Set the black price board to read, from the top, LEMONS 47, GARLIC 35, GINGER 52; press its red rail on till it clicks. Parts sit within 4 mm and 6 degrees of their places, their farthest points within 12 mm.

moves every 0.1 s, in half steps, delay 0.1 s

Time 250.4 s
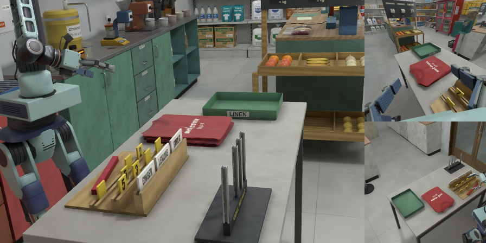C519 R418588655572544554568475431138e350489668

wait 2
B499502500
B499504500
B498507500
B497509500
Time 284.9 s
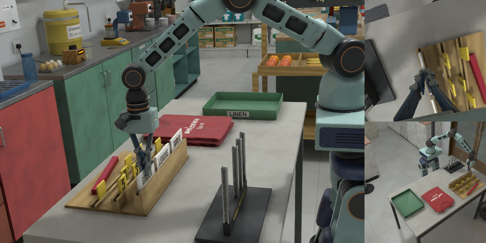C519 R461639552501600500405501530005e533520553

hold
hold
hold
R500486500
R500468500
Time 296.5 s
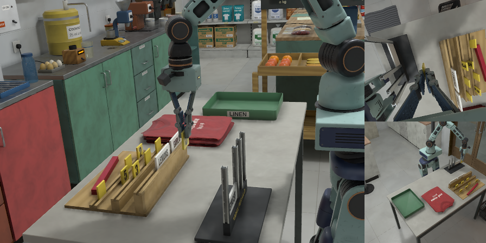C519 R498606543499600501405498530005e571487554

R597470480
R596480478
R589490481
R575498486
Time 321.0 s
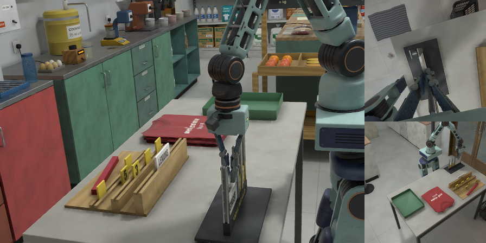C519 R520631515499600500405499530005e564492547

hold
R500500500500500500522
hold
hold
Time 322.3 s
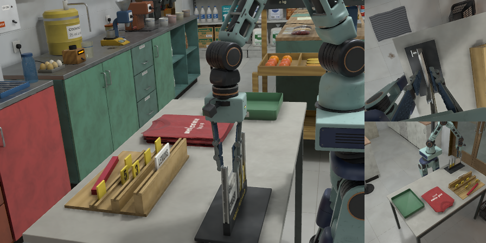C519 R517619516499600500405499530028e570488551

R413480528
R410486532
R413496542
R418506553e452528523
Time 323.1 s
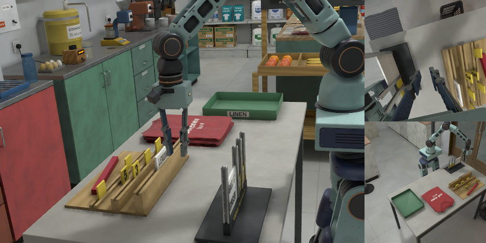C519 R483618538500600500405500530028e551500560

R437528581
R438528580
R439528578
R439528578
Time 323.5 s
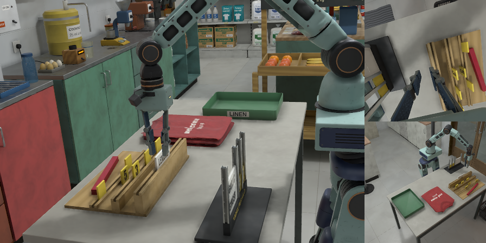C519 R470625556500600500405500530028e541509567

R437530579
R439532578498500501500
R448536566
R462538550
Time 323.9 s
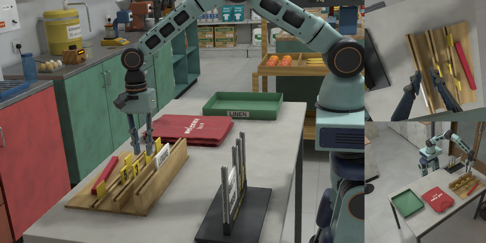C519 R457631573501600500405501530028e532522575

R475532531
R485524517
R493512507
hold
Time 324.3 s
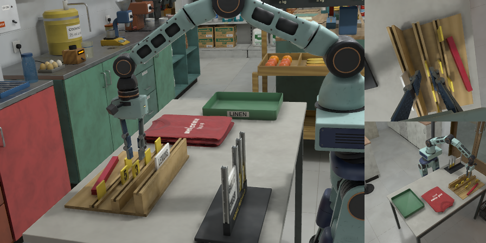C519 R452638579501600500405501530028e529528577

hold
hold
R497510499
R496520501e493514507
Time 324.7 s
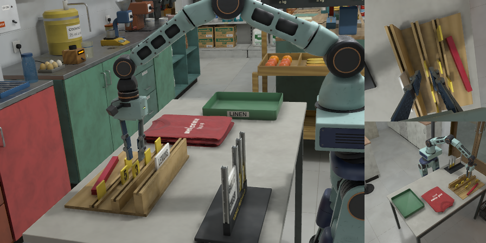C519 R452638579500600500405500530028e529528577

R494530502500502500500
R497534502
R498530501
R500520500
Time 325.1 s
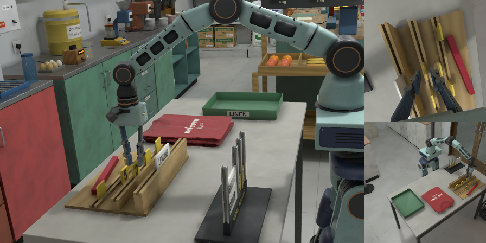C519 R451644579500600500405500531028e527533578

R500508500
R500502500
R500500500500500500472
hold
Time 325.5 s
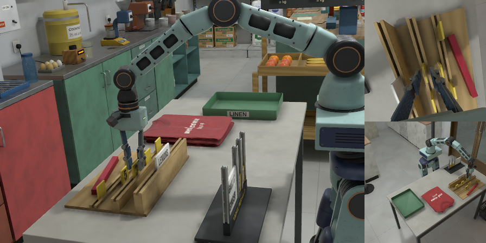C519 R451646579500600500405500531028e527533577

hold
hold
hold
hold
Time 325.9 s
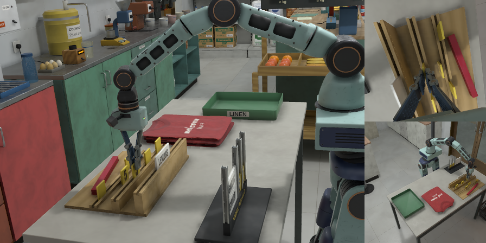C519 R451646579500600500405500531006e527533577

hold
hold
hold
hold
R500486500
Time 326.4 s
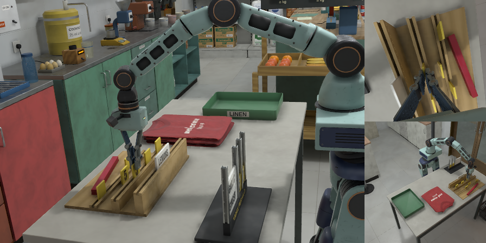C519 R451646579500600500405500531005e527533577

R500468500
R500446500
R503432498
R518424490
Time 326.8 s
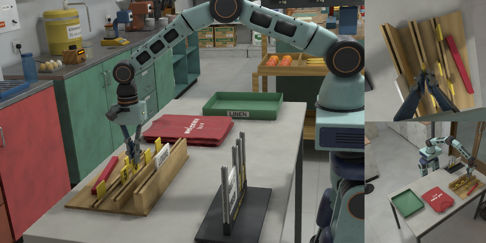C519 R451638579500600500405500531005e530527577

R537426480
R556440469
R571454459
R581462455e558430485
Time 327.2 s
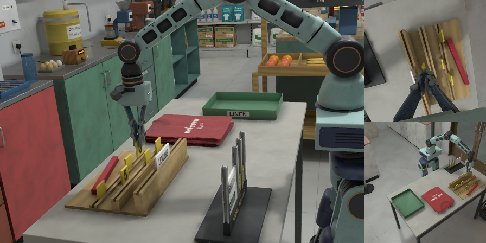C519 R460623574499600500405499531005e540511574

R584462453502498499500e562434485
R583462456
R582464454
R583464456
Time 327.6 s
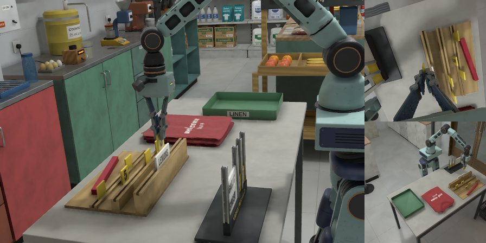C519 R478615564499600501405499530005e554497570

R583464456
R582464454
R582464454501500497500
R582466454
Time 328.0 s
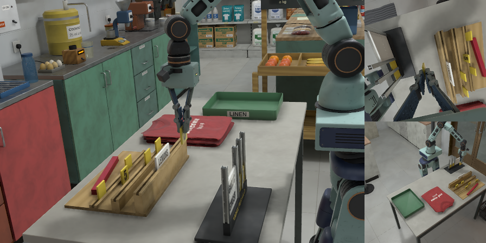C519 R496607554499600500405499530005e571487565

R583472456
R583480456
R582488457501500497500
R571494459
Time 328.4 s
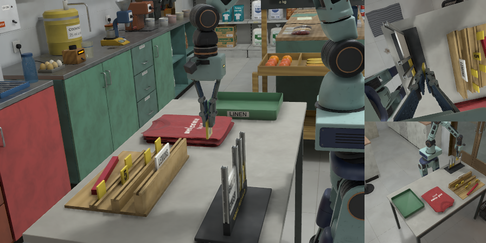C519 R514602544499600501405499530005e586481562

R561500466
R544502475
R527500486
R513500494
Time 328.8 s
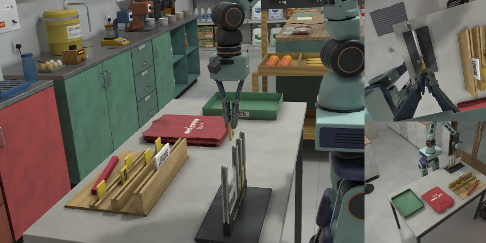C519 R526602537499600501405499530005e593480561

hold
hold
hold
R502508499
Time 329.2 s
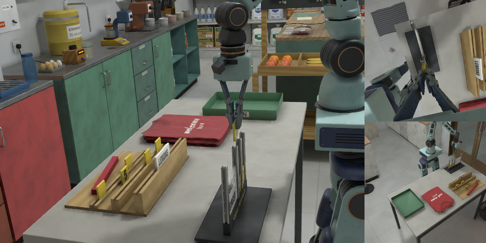C519 R527602537500600501405500530005e593480561

R504516499
R504520499
R502522499498500501500
R500526500
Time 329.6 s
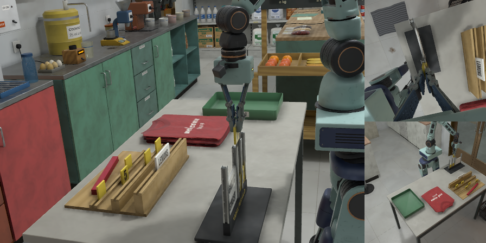C519 R528605536500600501405500530005e591480560

R500534500
R500546500
R500554500
R500560500
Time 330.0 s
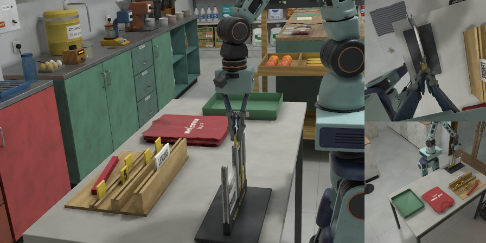C519 R528614537500600500405500530005e584482560

R500560500
R500556500
R500548500
R500536500
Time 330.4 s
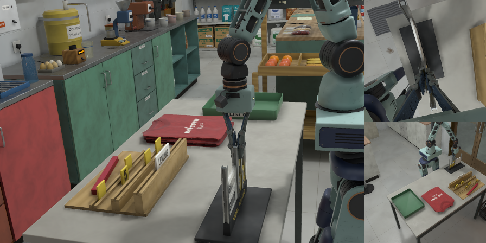C519 R528627537500600500405500530005e573486558

R500524500
hold
R500502500
hold
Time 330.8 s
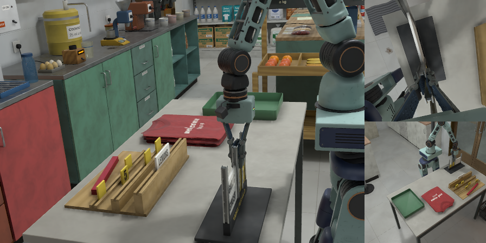C519 R528631537500600500405500530005e571487558

hold
R500500500500500500522
hold
hold
hold
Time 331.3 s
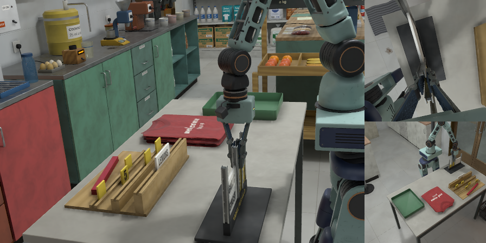C519 R528631537499600500405499530020e571487558

hold
hold
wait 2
R500484500
R498466501
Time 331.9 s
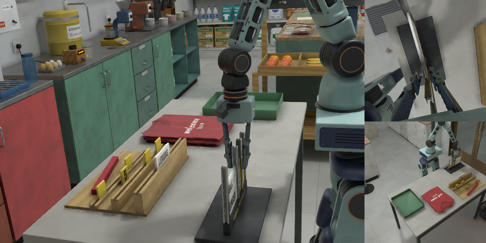C519 R528631537500600500405500530028e572487558

R491446501
R477438506
R450448515e508496519
R425468524
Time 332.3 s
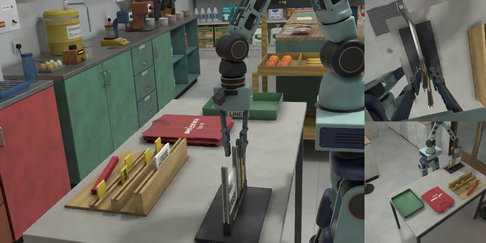C519 R524619538499600500405499530028e578484561

R408480528
R408488528500500500505
R408496536
R407504541
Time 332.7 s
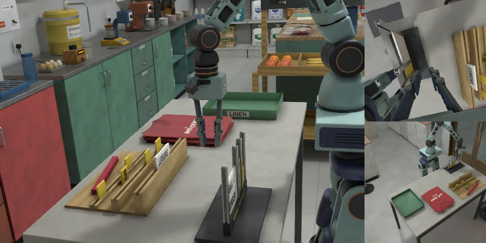C519 R505615544500600500405500530033e567489564

R406514547499500503500
R408524550501500504500
R411526551
R411526551501500504500
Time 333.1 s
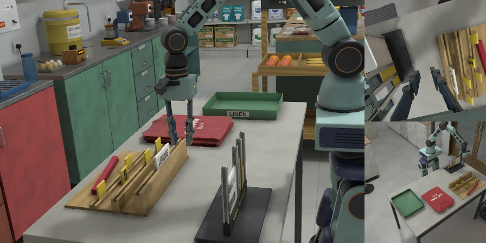C519 R485618555499600500405499530033e553498568

R409528552e441552528
R409528552501500504500e441558528
R411528551e445562523
R410526549501500504500e447568521
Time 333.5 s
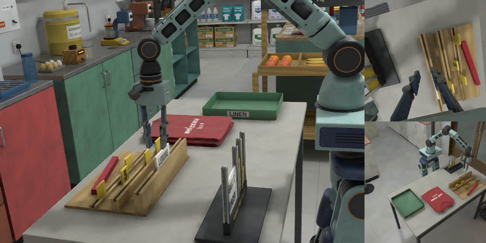C519 R466624566498600501405498530033e540511573

R409526552
R411530551501500504500
R418538546
R427546542501500504500
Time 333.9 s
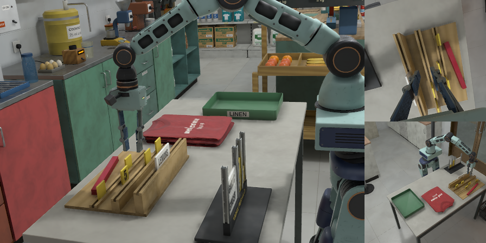C519 R446630577497600501405497530033e528530577

R441556535501502504500
R456558525
R473546514501500504500
R485530506
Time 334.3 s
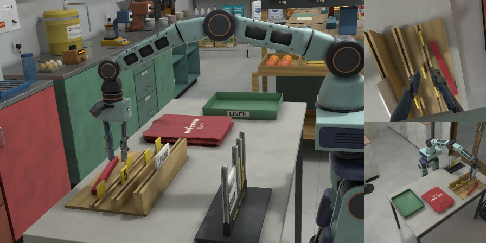C519 R435642584496600501405496530033e522548578

R494514502502500503500
hold
hold
hold
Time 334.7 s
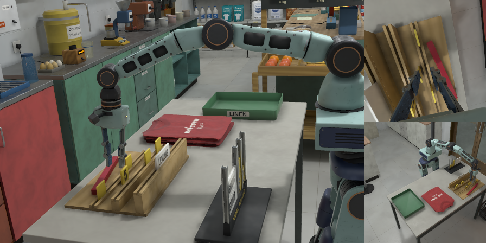C519 R434645584494600502405494530033e522549578

R512500507498508497495
R524502510496516493500
R528502513497518492500
R524502510497516492500
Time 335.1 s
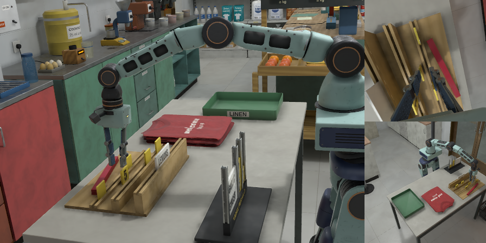C519 R437645586497600500407497537028e522547579

R513502505499510496500
R504500502
hold
hold
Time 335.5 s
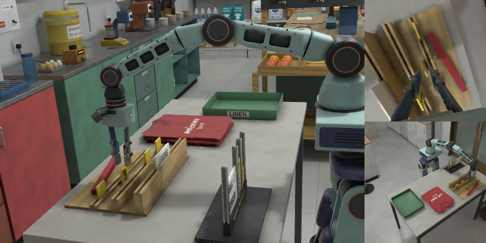C519 R440645587500600500410500543028e522547579

R499510498499496498500
R501522497499494498500
R501532497500490500500
R500532500501486502500
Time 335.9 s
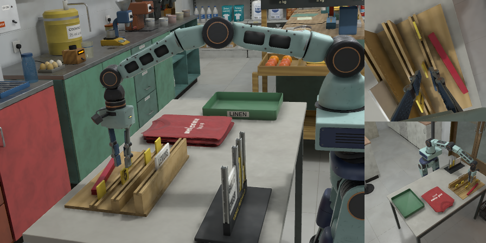C519 R440648587501600500408501540028e522550579

R500528500500488500500
R500520500500492500500
R498510501
R500502500500498500500
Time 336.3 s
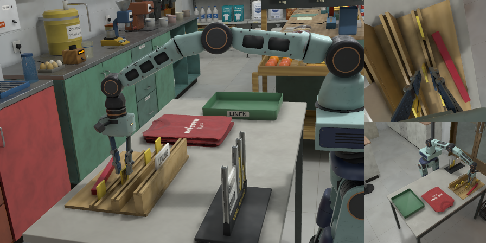C519 R440654586500600500405500533028e521553580

hold
R500500500500500500472
hold
hold
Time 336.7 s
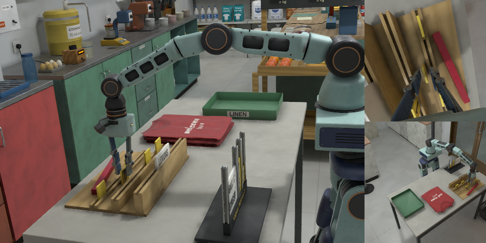C519 R440654586500600500405500532026e521553580

hold
hold
hold
hold
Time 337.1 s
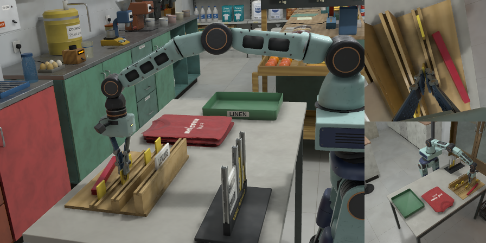C519 R440654586500600500405500532005e521553580

hold
hold
hold
R500484500
R500466500
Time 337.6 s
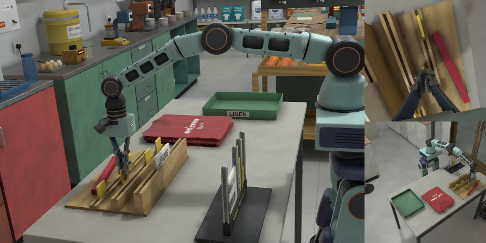C519 R440654586500600500405500532005e521552580

R500444500
R506430498
R520420491
R539420483e535406505
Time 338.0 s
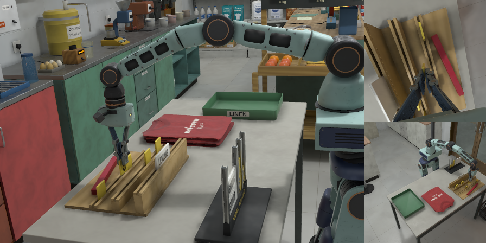C519 R440641586500600500405500532005e524540579

R562432475500498500500
R580444468
R587452465
R588452462
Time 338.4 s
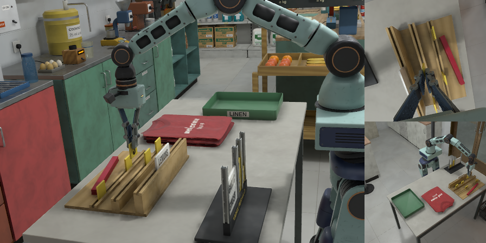C519 R455626580499600500405499532005e537516579

R587454465
R587454465501498497500
R587454465
R586452463
